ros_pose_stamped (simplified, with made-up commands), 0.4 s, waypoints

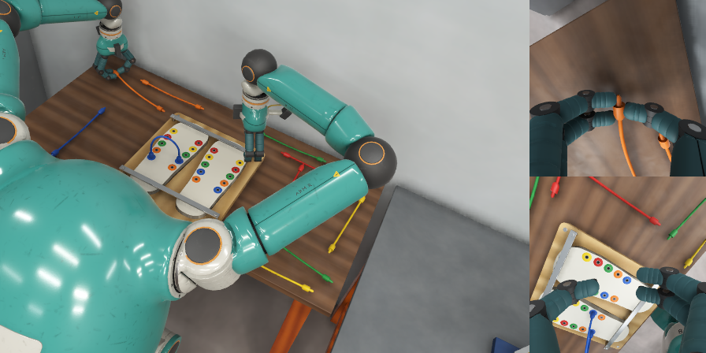R 445 -145 939, -1 -6 -100, -83 -55 3, 38, tips 0 -28 130, 12 27 131, -12 27 131. L 612 383 794, -1 0 -100, 88 -47 -1, 6, tips 0 14 129, 12 -9 130, -12 -9 131. Base. Camera -280 -398 1752, 62 17 -76, 43 -89 15
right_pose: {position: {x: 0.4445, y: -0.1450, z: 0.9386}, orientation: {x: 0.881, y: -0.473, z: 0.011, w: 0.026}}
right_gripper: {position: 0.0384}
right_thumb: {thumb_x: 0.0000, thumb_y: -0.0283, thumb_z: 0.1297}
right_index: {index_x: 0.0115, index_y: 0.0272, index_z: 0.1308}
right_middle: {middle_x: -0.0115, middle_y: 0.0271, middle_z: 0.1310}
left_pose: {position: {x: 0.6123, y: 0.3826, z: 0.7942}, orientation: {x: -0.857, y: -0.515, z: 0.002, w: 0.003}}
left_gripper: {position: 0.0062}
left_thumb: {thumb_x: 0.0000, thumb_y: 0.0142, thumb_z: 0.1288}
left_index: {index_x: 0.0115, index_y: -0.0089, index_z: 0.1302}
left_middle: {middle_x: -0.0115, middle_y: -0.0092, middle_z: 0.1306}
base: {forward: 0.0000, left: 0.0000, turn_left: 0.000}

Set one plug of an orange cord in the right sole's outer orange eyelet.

right_pose: {position: {x: 0.4726, y: -0.1356, z: 0.9300}, orientation: {x: 0.870, y: -0.486, z: 0.045, w: 0.065}}
right_gripper: {position: 0.0416}
right_thumb: {thumb_x: 0.0000, thumb_y: -0.0300, thumb_z: 0.1298}
right_index: {index_x: 0.0115, index_y: 0.0290, index_z: 0.1307}
right_middle: {middle_x: -0.0115, middle_y: 0.0288, middle_z: 0.1309}
left_pose: {position: {x: 0.6053, y: 0.3603, z: 0.8877}, orientation: {x: -0.855, y: -0.519, z: 0.001, w: 0.003}}
left_gripper: {position: 0.0000}
left_thumb: {thumb_x: 0.0000, thumb_y: 0.0090, thumb_z: 0.1260}
left_index: {index_x: 0.0115, index_y: -0.0044, index_z: 0.1280}
left_middle: {middle_x: -0.0115, middle_y: -0.0043, middle_z: 0.1283}
base: {forward: -0.0001, left: 0.0002, turn_left: 0.000}
